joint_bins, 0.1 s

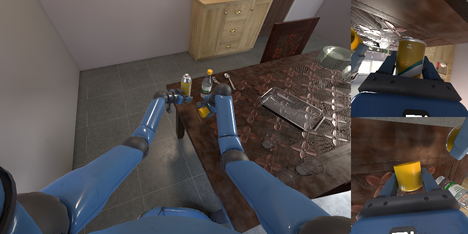R joints -4 34 74 9 -92 62, 685 -137 90, 25 17 -95, 79 53 31, 60. L joints -9 39 50 47 -44 -57, 786 -17 111, 62 -62 -49, 71 70 0, 64. Torso joints 614. Camera 105 5 772, 61 4 -79, 7 -100 0

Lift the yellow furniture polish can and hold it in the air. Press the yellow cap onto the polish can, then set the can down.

126 123 143 123 127 120 157 128 128 129 128 128 128 148 128
